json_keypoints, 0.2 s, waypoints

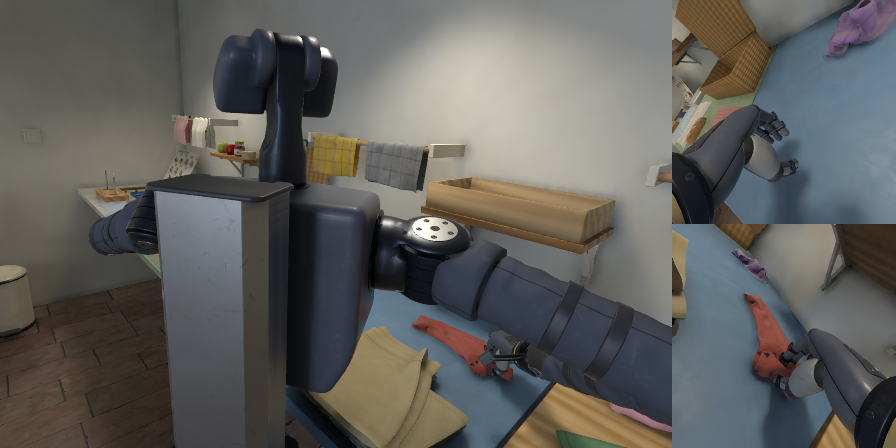R 365 -399 21, 38 6 -92, 89 27 38, 10, tips 15 33 124, 21 57 126, 4 58 125, -13 52 122, -28 54 109. L 509 253 97, 4 1 -100, -99 -11 -4, 38, tips 15 -20 124, 21 -73 125, 4 -73 125, -13 -74 121, -28 -76 109. Base. Camera -454 -217 556, 93 24 -27, 27 -96 5
{"right": {"points": [319.9, -406.6, 131.9, 351.8, -403.2, 15.3, 378.1, -395.2, 26.5], "thumb": [14.8, 33.0, 124.2], "index": [20.9, 57.4, 125.8], "middle": [4.3, 58.0, 124.9], "ring": [-13.1, 52.0, 122.0], "little": [-27.6, 53.8, 109.3]}, "left": {"points": [503.2, 252.5, 217.3, 479.5, 250.2, 96.1, 537.6, 256.6, 98.7], "thumb": [15.3, -19.7, 124.0], "index": [21.0, -73.3, 124.9], "middle": [3.8, -73.0, 125.4], "ring": [-12.7, -73.7, 121.4], "little": [-28.0, -76.2, 109.1]}, "base": [0.0, 0.0, 0.000]}

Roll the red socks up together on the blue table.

{"right": {"points": [320.9, -406.8, 131.9, 352.8, -403.0, 15.5, 377.1, -395.6, 25.6], "thumb": [14.8, 34.2, 124.1], "index": [20.9, 54.9, 125.1], "middle": [4.4, 56.0, 124.0], "ring": [-13.0, 51.4, 121.8], "little": [-27.4, 54.5, 109.3]}, "left": {"points": [503.0, 252.3, 217.3, 479.2, 249.8, 96.2, 537.3, 256.7, 98.8], "thumb": [15.3, -19.8, 124.0], "index": [21.1, -74.1, 124.6], "middle": [3.8, -73.0, 125.5], "ring": [-12.7, -73.8, 121.4], "little": [-27.9, -76.3, 109.1]}}
